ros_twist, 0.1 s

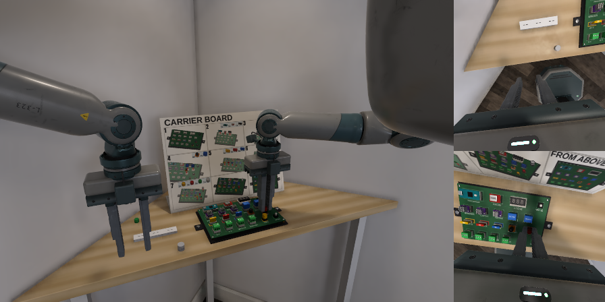R 565 -59 38, 0 0 -100, 1 -100 0, 13. L 439 316 97, 0 0 -100, 1 -100 0, 40. Base. Camera -30 287 449, 89 -33 -32, -35 -94 0

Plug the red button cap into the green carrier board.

right_twist: {linear: {x: 0.004, y: 0.001, z: 0.030}, angular: {x: 0.00, y: 0.00, z: 0.00}}
right_gripper: {position: 0.000}
left_twist: {linear: {x: 0.000, y: 0.000, z: 0.000}, angular: {x: 0.00, y: 0.00, z: 0.00}}
left_gripper: {position: 0.040}
cmd_vel: {linear: {x: 0.000, y: 0.000}, angular: {z: 0.00}}
